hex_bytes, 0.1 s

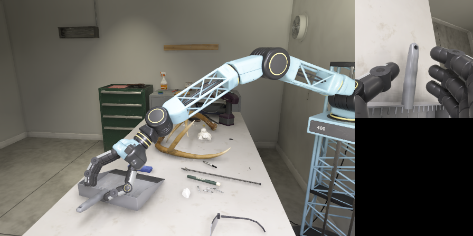R -238 399 649, -63 62 -47, -77 -57 29, 45, tips 0 -35 176, 30 32 178, 0 33 178, -30 32 178. Camera 493, 0 27 96, 100 1 0

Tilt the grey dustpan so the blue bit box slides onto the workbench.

85B837733800800800B4C800800800800800800800800800800800800
